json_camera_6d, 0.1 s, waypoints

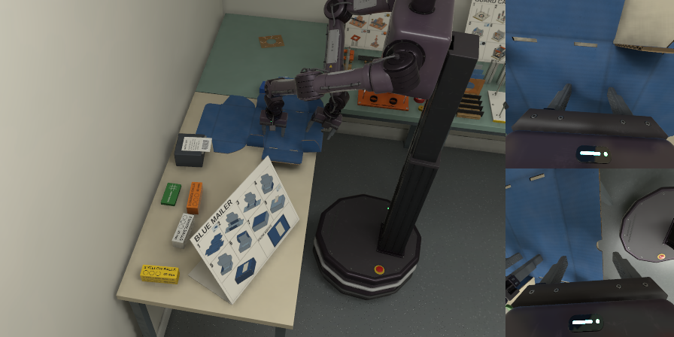R 280 -153 2151, -30 58 76, 94 32 12, 86. L 89 -155 2173, 2 54 84, -98 -14 12, 69. Base. Camera 2382, 0 -65 -76
{"right": {"position": [0.280, -0.153, 2.151], "rotation": [0.175, -0.747, 0.641, 0.938, 0.324, 0.121], "gripper": 0.086}, "left": {"position": [0.089, -0.155, 2.173], "rotation": [-0.178, 0.831, -0.527, -0.984, -0.137, 0.116], "gripper": 0.069}, "base": [0.000, 0.000, 0.000]}

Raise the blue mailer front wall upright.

{"right": {"position": [0.279, -0.153, 2.151], "rotation": [0.177, -0.745, 0.643, 0.942, 0.317, 0.109], "gripper": 0.086}, "left": {"position": [0.094, -0.147, 2.179], "rotation": [-0.177, 0.832, -0.526, -0.984, -0.135, 0.118], "gripper": 0.070}, "base": [0.000, 0.000, 0.000]}
